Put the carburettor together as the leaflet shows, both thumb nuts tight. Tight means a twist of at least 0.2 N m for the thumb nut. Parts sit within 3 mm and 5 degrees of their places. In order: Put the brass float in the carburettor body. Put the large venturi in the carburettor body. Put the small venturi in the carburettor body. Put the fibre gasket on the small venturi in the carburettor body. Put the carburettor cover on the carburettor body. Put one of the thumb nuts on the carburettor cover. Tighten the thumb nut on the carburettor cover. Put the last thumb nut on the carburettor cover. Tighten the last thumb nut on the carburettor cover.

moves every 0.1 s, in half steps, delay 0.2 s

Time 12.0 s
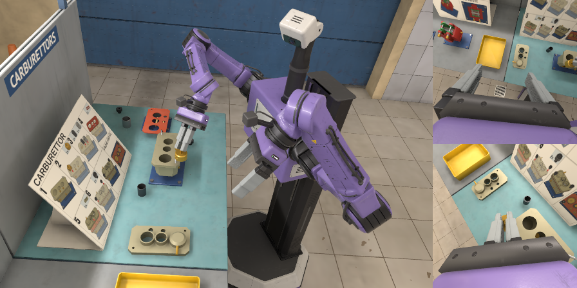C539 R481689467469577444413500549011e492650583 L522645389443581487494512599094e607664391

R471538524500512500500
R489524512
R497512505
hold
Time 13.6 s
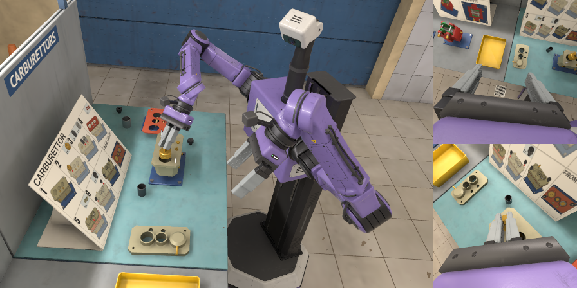C539 R472697474464576447417500556011e491654587 L522645390443581487494512599094e607664391

R500514500500498500500
R500514500
R500514500
R500514500
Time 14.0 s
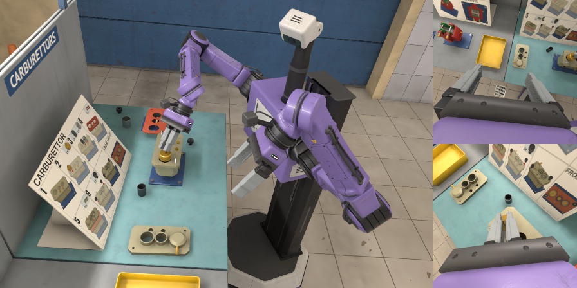C539 R472700474464576446417500556011e490655587 L522645390443581487494512599094e607664391

R500512500
R500512500
R500514500
R502514501
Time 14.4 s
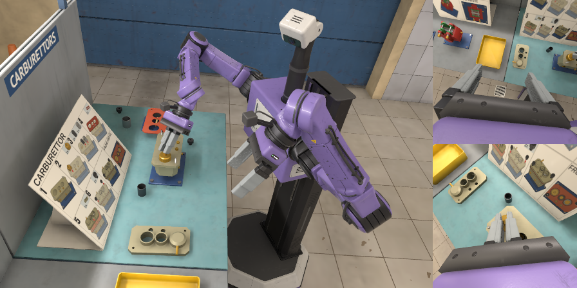C539 R472702473464576446417500556011e490655587 L522645390443581487494512599094e607664391

R502514501
R500514500
R499514502
R500514500
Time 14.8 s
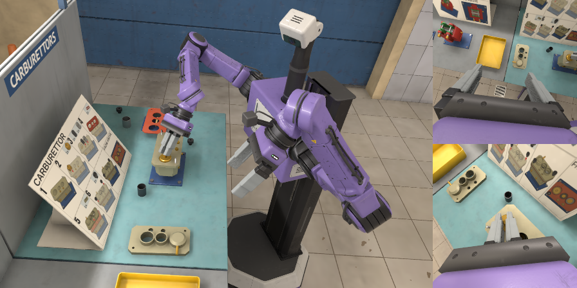C539 R472704473464576446417500556011e489656587 L522645390443581487494512599094e607664391

R500514500
R500514500
R500514500
R500514500
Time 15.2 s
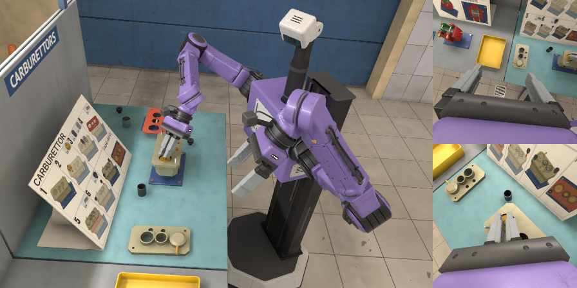C539 R472707473464576446417500556011e489657587 L522645390443581487494512599094e607664391

R500514500
R502514501
R502514501
R500514500
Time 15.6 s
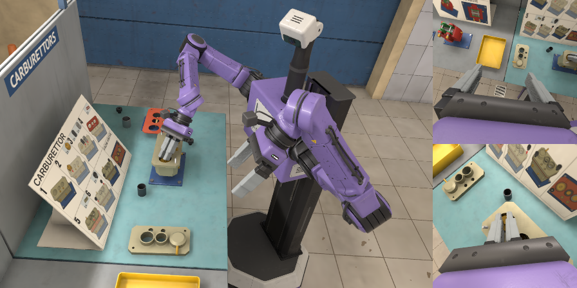C539 R472709473464576446417500556011e489658586 L522645390443581487494512599094e607664391

R499512502
hold
hold
hold
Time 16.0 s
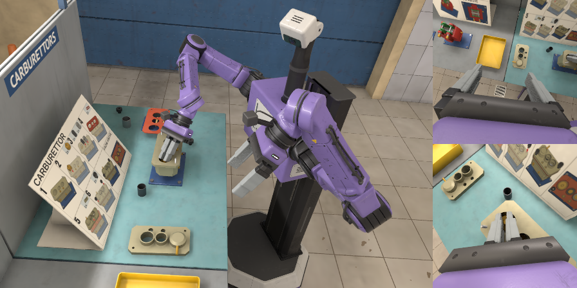C539 R472710474463576446417500556011e488659587 L522644390443581487494512599094e607664391

R498500499500500500500
R500500500501500498500
hold
hold
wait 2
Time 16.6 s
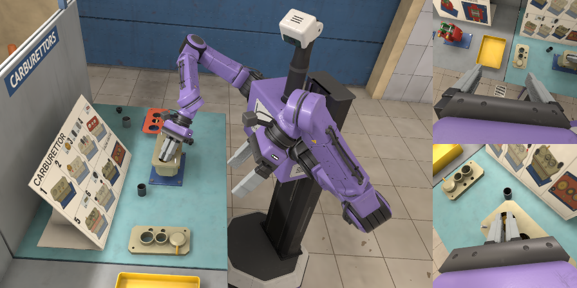C539 R472710473464576446417500556011e488658587 L522645390443581487494512599094e607664391

R500502500500500500510
R500502500500500500503
hold
hold
R498498499
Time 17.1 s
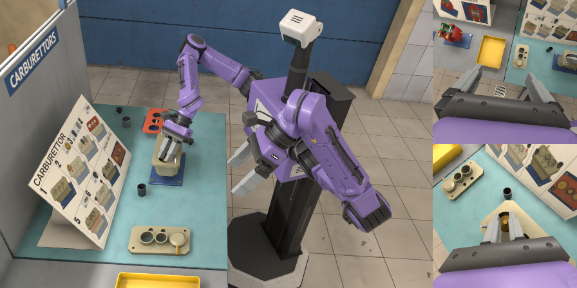C539 R472711474464576446417500556014e488658586 L522644390443581487494512599094e607664391

R500484500
R500468500
R498452503500502500500
R494444508503504500537
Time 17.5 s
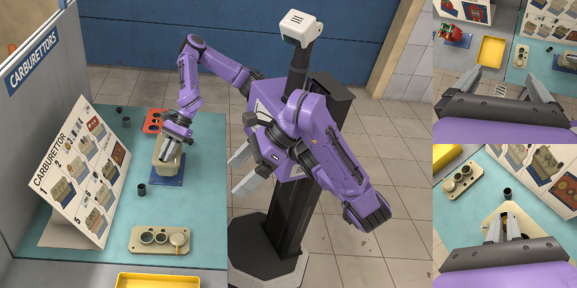C539 R472708473464576446417500556014e489658587 L522645390443581487494512599094e607664391

R476452530503512500500
R458466556503520500500
R441486583502526497500
R431500601502526497500
